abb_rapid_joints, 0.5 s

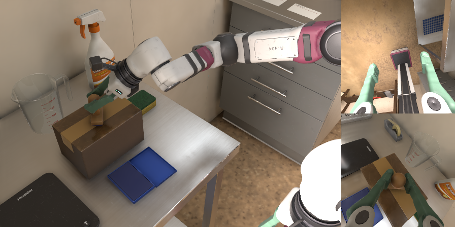R joints 14 65 92 29 -75 -127, 482 -628 179, 50 -54 -68, -73 -68 0, 24. L joints 93 -4 30 -161 115 -149, 524 -61 245, 0 0 -100, 0 -100 0, 100. Torso joints 811. Camera 830 -38 793, -52 -48 -71, -68 73 0
T_ROB_R: MoveAbsJ [14.3,65.3,91.9,28.9,-75.0,-126.8], vmax, fine, tool0;
T_ROB_R: g_MoveTo 24.2;
T_ROB_L: MoveAbsJ [93.5,-3.9,29.5,-160.8,115.1,-149.4], vmax, fine, tool0;
T_ROB_L: g_MoveTo 100.0;
Set_torso [810.5];

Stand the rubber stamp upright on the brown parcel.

T_ROB_R: MoveAbsJ [14.4,65.1,91.6,29.1,-75.1,-127.1], vmax, fine, tool0;
T_ROB_R: g_MoveTo 56.3;
T_ROB_L: MoveAbsJ [93.5,-3.9,29.3,-160.8,115.0,-149.4], vmax, fine, tool0;
